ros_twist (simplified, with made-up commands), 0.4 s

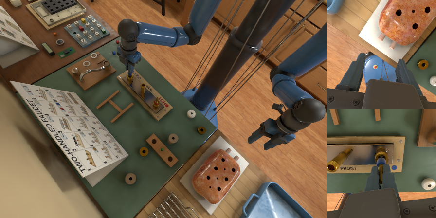R 367 -410 1006, 2 -1 -100, -8 -100 1, 9. L 393 244 1073, 25 2 -97, 19 -98 3, 58. Base. Camera 771 -78 1702, -41 -11 -91, -52 85 13

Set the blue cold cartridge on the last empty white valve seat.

right_twist: {linear: {x: 0.001, y: -0.001, z: -0.071}, angular: {x: 0.03, y: 0.04, z: 0.00}}
right_gripper: {position: 0.000}
left_twist: {linear: {x: 0.000, y: 0.000, z: 0.000}, angular: {x: 0.00, y: 0.00, z: 0.00}}
left_gripper: {position: 0.058}
cmd_vel: {linear: {x: 0.000, y: 0.000}, angular: {z: 0.000}}
